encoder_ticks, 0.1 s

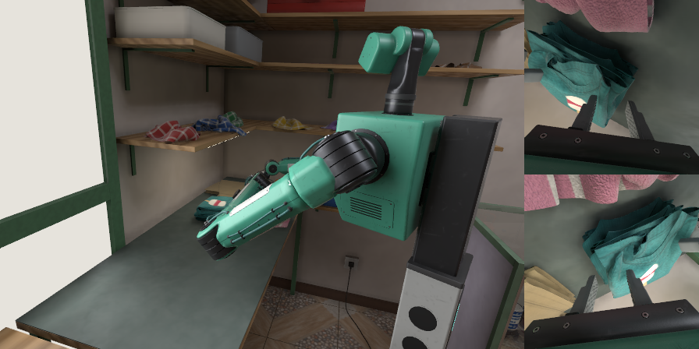R joints 59 34 -72 83 70 -44 21, 730 -99 880, 42 53 -74, -45 83 33, 45. L joints 47 18 -68 98 10 -86 102, 652 36 876, 67 6 -74, -46 82 -34, 45. Torso joints 683. Base. Camera -196 840 1387, 62 -73 -28, -75 -66 5
2716,2435,1229,2988,2848,1548,2290,45,2583,2256,1275,3161,2163,1069,3211,45,683,0,0,2048

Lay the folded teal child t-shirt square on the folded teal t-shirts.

2733,2455,1222,3012,2861,1540,2300,45,2589,2261,1283,3192,2171,1040,3208,45,683,0,0,2048
